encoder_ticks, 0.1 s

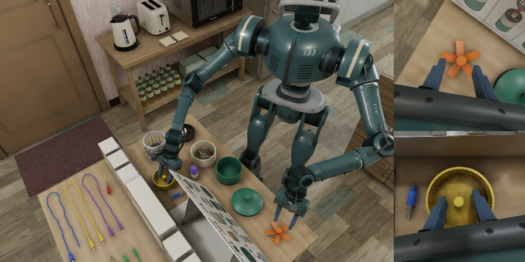R joints 47 34 -52 64 -139 61 33, 626 -316 826, 44 -6 -90, -14 -99 0, 44. L joints 54 36 -66 83 -134 70 42, 585 205 875, 40 -1 -92, -4 -100 -1, 47. Torso joints 458. Base. Camera 1155 267 1944, -55 -40 -73, -53 84 -6
2578,2436,1459,2780,461,2740,2423,44,2664,2454,1298,2996,519,2846,2532,47,458,0,0,2048

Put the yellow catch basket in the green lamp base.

2578,2436,1459,2780,461,2740,2423,14,2664,2454,1298,2996,519,2846,2531,47,458,0,0,2048
